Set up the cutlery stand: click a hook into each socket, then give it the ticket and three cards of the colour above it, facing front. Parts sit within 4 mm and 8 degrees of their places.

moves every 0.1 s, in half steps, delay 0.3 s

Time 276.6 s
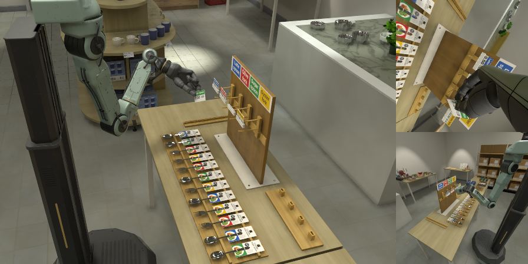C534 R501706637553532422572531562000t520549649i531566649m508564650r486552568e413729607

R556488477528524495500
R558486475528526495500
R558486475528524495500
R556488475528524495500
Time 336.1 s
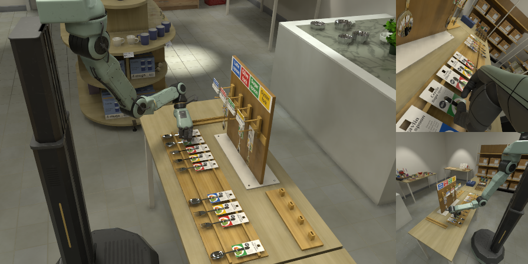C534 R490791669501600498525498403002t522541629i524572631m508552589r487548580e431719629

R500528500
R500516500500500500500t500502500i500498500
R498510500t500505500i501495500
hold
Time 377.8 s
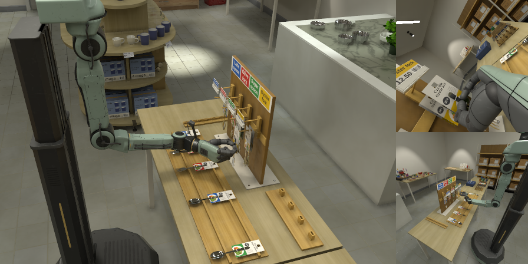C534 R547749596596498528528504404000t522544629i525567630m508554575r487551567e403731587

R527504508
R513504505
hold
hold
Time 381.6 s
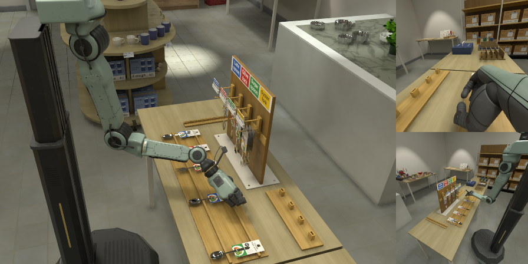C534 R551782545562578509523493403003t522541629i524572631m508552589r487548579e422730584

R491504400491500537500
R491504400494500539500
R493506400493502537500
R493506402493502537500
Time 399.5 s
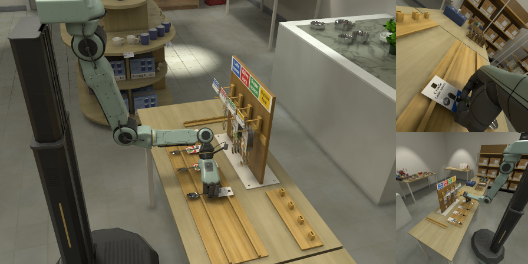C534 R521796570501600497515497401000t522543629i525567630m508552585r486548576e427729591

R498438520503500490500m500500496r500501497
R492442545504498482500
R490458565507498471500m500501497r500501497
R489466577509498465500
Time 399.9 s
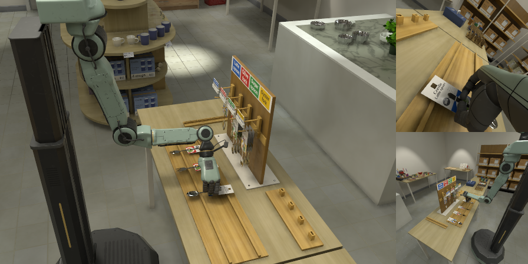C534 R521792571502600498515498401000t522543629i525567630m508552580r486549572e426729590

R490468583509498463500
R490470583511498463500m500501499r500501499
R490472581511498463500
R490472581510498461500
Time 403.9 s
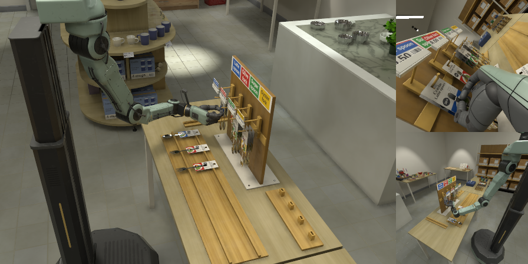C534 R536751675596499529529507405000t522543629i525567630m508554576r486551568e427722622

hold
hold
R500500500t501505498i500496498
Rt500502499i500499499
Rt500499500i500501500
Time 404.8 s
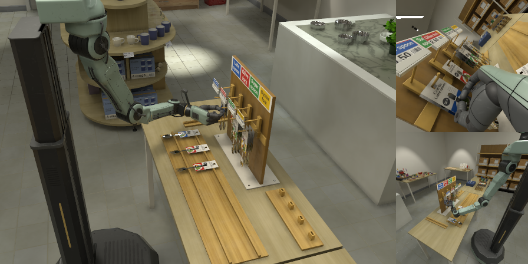C534 R536751675596500529529507405000t522543629i525567630m508554576r486551568e427722622

Rm500500507r500497508
Rm500500507r500499507
R490500497m500499506r500500505
R475502492
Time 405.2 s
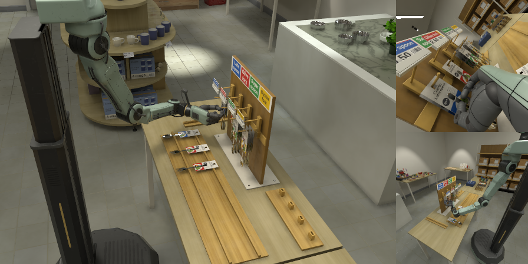C534 R536751675596500529529507405002t522541629i524571630m508553581r486549573e427722622

R457502488498500502500m500500502
R442502485499500506500m500500502
R443508491495500514500
R452514500492498521500m500500501
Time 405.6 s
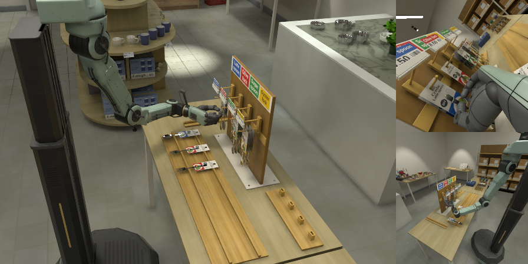C534 R532751674596500529529507405002t522541629i524571630m508552588r486548579e425723621

R463518508490500527500
R467522513489500533500
R469522515489500535500
R471522513489500535500
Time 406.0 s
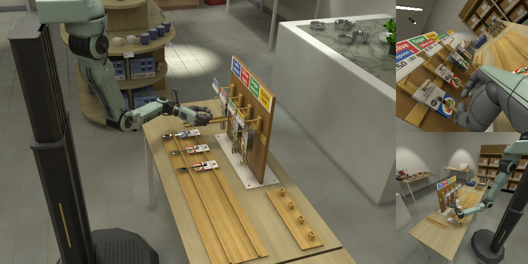C534 R520754673595514529529506404002t522541629i524571630m508552590r486548579e418727613

R471522513487500535500
R471522513487500535500
R471522515489500535500
R473522515489500535500
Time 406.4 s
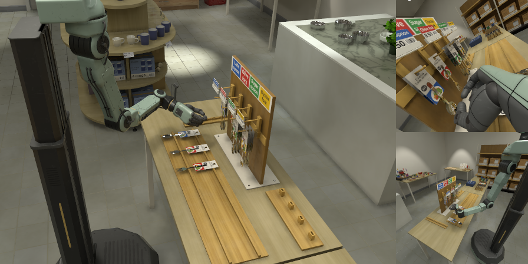C534 R513760675587541527527505404002t522541629i524571630m508552590r486548579e416727613

R473522515489500535500
R473524513489500535500
R473524515487500535500
R473524515487500535500
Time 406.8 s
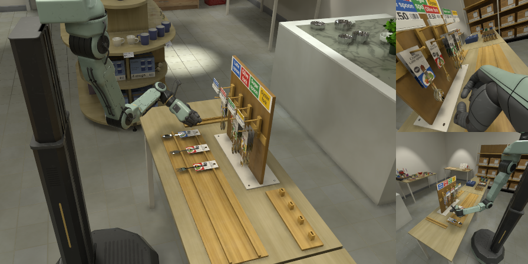C534 R506766678573564522526503403002t522541629i524571630m508552590r486548579e417726617

R473522515489500535500
R473524513489500537500
R475526514489500537500
R475526514489500535500
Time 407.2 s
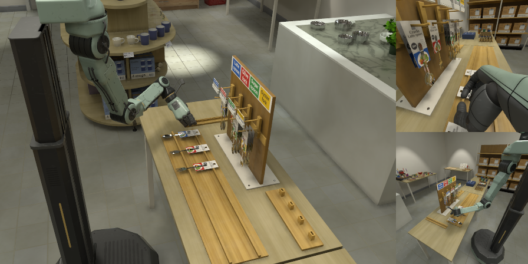C534 R499773681554583515525501403002t522541629i524571630m508552590r486548579e420724623

R473526515487500535500
R473526515487500535500
R475526514489500535500
R477528512491500535500
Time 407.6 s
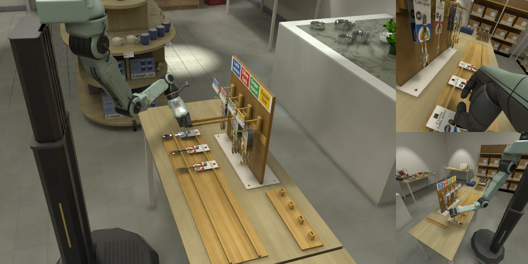C534 R492779684530595507525499403002t522541629i524571630m508552590r486548579e424719631

R483536510492500525500
R492542505495500513500
R496528500501500506500
hold
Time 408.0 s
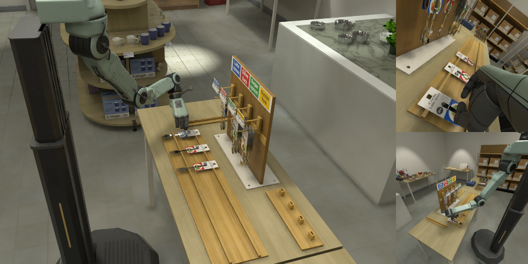C534 R485786686505600498525497403002t522541629i524571630m508552590r486548579e431712640

hold
hold
R502516500
R502532502
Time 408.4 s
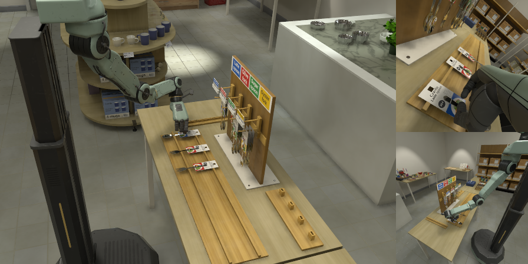C534 R484791686501600498525497403002t522541629i524571630m508552590r486548579e433709644

R502528502
R502518500t500502500i500499500
R502508500t500505500i500496500
R500504500
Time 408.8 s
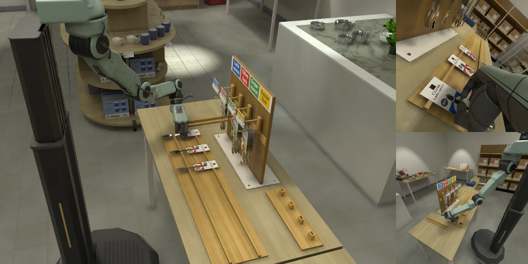C534 R485795686501600497525497403002t522541629i524571630m508552590r486548579e434707646

Rt500499500i500496500
Rt500499500i500501500
Rt500501499i500499499m500500499
Rt501504499i501497499m500500497r500501497
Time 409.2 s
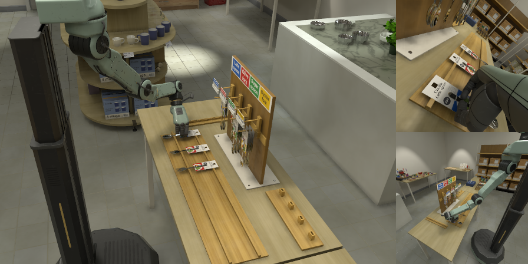C534 R485797687501600498525498403000t522543628i525568630m508552590r486548579e435706647

Rt501505498i501495498m500500496r500500496
Rm500500496
Rt501505498m500500496r500500497
R500502500m500500496r500500497
R500496500m500500496r500501497
R500486498m500500496r500501497
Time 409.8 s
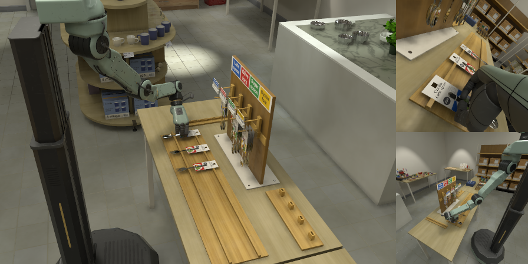C534 R485797687501600498525498403000t522544628i525568630m508552586r486548576e435706647

R502464498500500496500
R504444498501500494500t501506497i501495498m500500496r500501497
R507444493505500486500
R513454487508502473500
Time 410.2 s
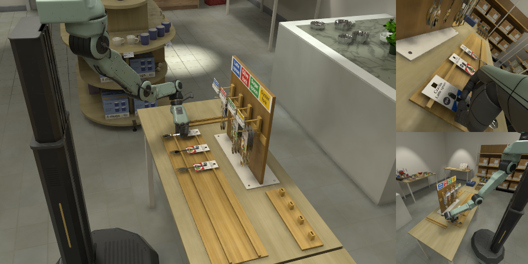C534 R485795687501600498525498403000t522544628i525568630m508552580r486549572e435707646

R516462482509502467500m500502499r500501498
R518466482511500463500
R518470482510500461500
R518470482510500461500
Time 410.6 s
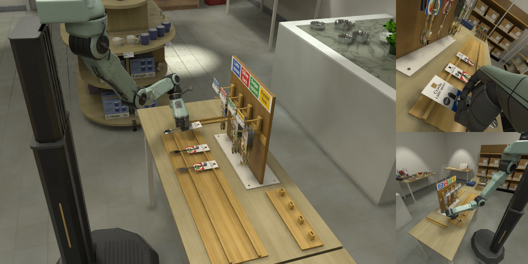C534 R487784685513599501525498403000t522544628i525568630m508552577r486550569e429714638

R520470482511500463500
R520472482511502463500
R521472484510502461500
R521472484510500461500
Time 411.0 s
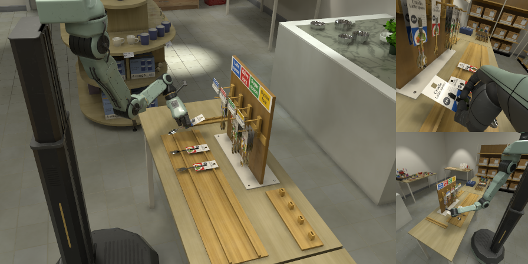C534 R492776682539591510524500403000t522544628i525568630m508554576r486551567e422721628

R520472482511500463500
R520472482513500463500
R521474484513500463500
R523474484510500461500
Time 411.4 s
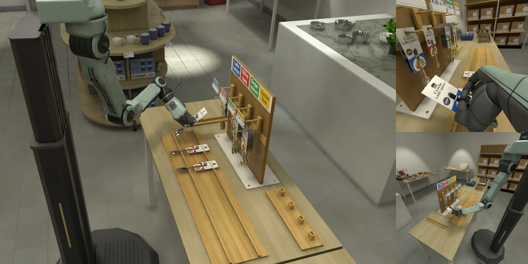C534 R498769678563576517524501403000t522544628i525568630m508554576r486551567e417725620

R523474484510502461500
R523476484511502463500
R523474484511500463500
R523474484511500463500
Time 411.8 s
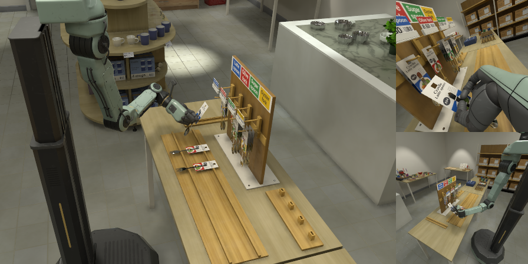C534 R504762675582553523525503403000t522544628i525568630m508554576r486551567e414728613

R525474484511500463500
R525476484511500463500
R529480489511500469500
R538484496508502477500
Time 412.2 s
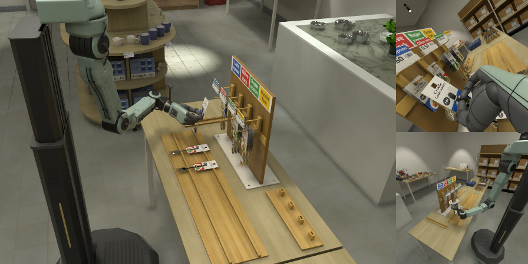C534 R510755672593526526525505403000t522544628i525568630m508554576r486551567e413729610

R536490503505502486500
R529496505
R516498504
hold
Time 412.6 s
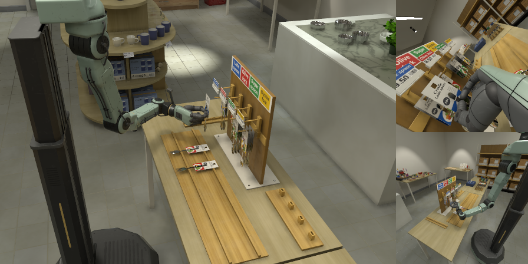C534 R517750670596502526526506404000t522544628i525568630m508554576r486551567e416728611

hold
hold
hold
R506500501500498500500
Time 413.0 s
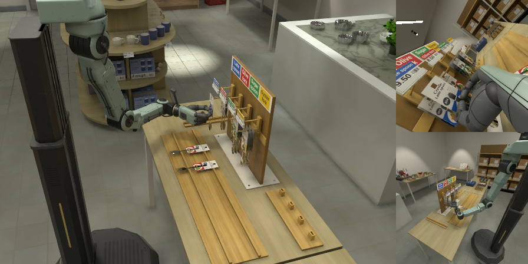C534 R521749671597499526526506404000t522544628i525568630m508554576r486551567e418727614

R514502505
R525504508500498500500
R533506511
R539508510
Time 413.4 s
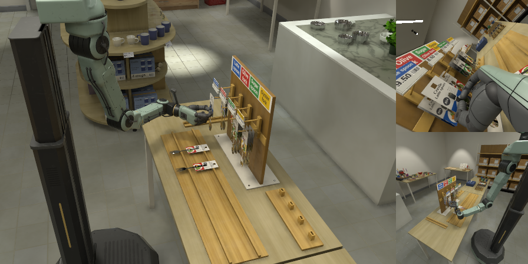C534 R522749671596499527527506404000t522544628i525568630m508554576r486551567e418727614

R539506510
R525504508
R510502503
R504500502
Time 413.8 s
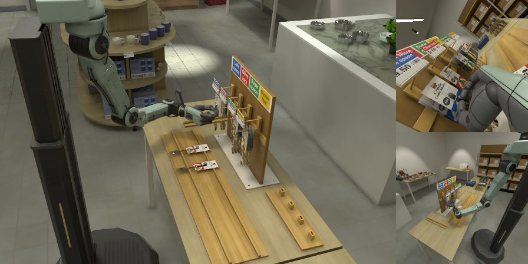C534 R529750673596499527527506404000t522544628i525568630m508554576r486551567e422725619

hold
hold
hold
R500502500502500500500
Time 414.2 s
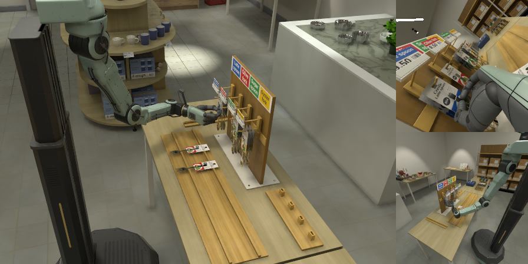C534 R532751674596499527527506404000t522544628i525568630m508554576r486551567e425723621

R500502500t501504498i500496498
R500502500t500501499i500499499
Rt500499500i500501500
hold
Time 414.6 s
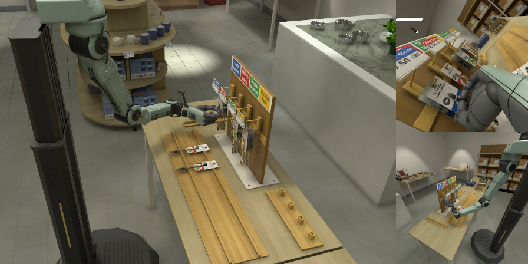C534 R532751674596499527527507404000t522544628i525568630m508554576r486551567e425723621

Rt500499500i500502500
Rt500498500i500503500m500499505r500498505
Ri499503500m500498509r500499506
Rm500498509r500499506
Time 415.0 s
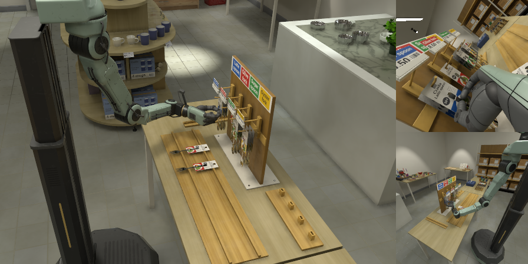C534 R532751674596499527527507404000t522543628i525568630m508554576r486551567e425723622

Rm500500507r500499507
R490500497m500499504r500499506
R475500492m500500503
R456502484500500502500
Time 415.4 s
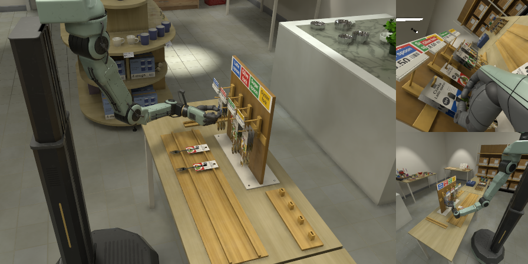C534 R532751674596499527527507404001t522542628i524572630m508552585r486550574e425723622

R446506479499500506500
R449520475495498514500
R463534471492498521500
R477544470488498527500r500500501
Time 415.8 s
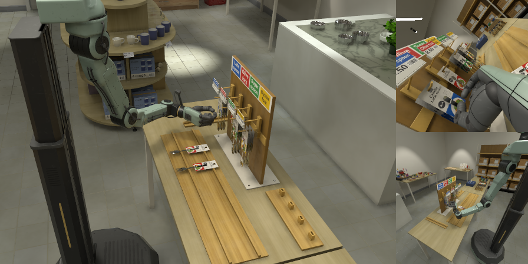C534 R525752672596500527527507404002t522541628i524572630m508552589r486549579e422725618

R485548471489498533500
R487550471489498535500
R485550469487498535500
R485550471487498535500
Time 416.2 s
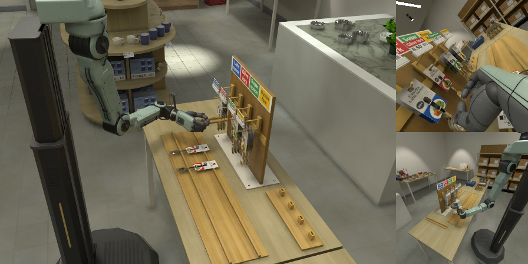C534 R518761665594520528528506404002t522541628i524572630m508552589r486549580e415729608

R487550471489498535500
R489550471489498535500
R487550473487498535500
R486542477487500535500
